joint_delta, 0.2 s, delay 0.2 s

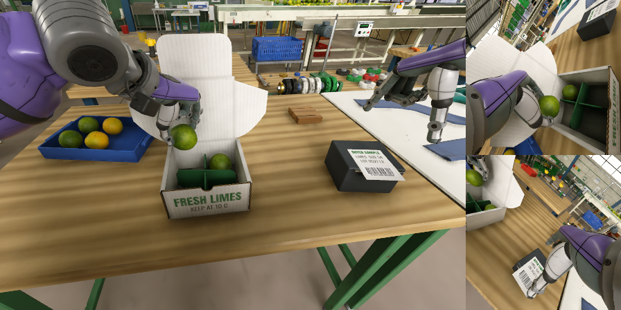R joints 132 82 -67 112 92 -80 16, 489 -341 194, 0 0 -100, 97 26 0, 72, tips 15 -12 123, 15 106 124, 6 43 75, -10 41 66. L joints 129 38 -76 110 66 -71 25, 575 40 148, 24 10 -96, -70 70 -10, 30, tips 15 -16 124, 15 -78 125, 6 -45 63, -10 -43 56. Torso joints 269. Base. Head -8 38. Camera 212 -12 364, 78 -11 -62, -14 -99 0

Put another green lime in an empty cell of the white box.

R501500501500501498500499t500501500i500500500m500499501r500500500 L463496475472461547486485t501488498i501512498m500500500r500500500 T499 B500500500 E499500
